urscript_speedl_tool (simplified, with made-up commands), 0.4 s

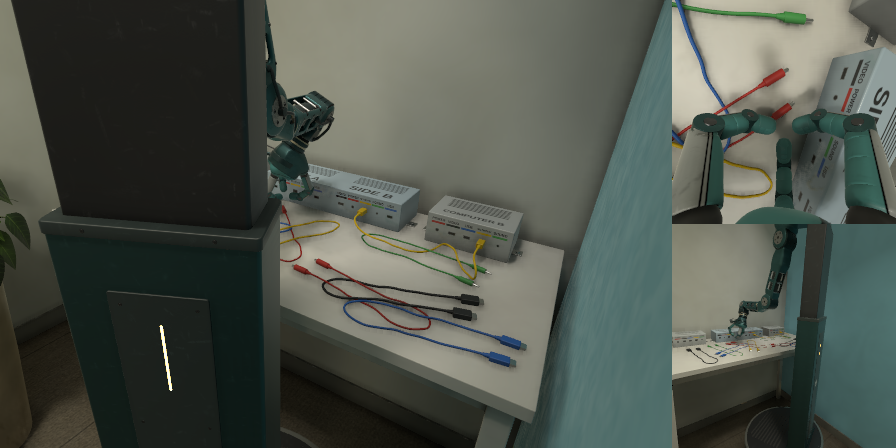R -109 406 1010, -12 93 36, 68 -19 71, 21, tips 0 -19 136, 17 10 136, -16 9 136. Base. Camera 454, 2 43 90, 100 -5 0

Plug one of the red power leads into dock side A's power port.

speedl(in_tool([-0.021, -0.012, 0.059, 0.01, 0.00, -0.02]), a=5)
rq_move(218)
set_thumb([0.000, 0.000, 0.000])
set_index([0.000, 0.000, 0.000])
set_middle([0.000, 0.000, 0.000])
set_base([0.000, 0.000, 0.000])
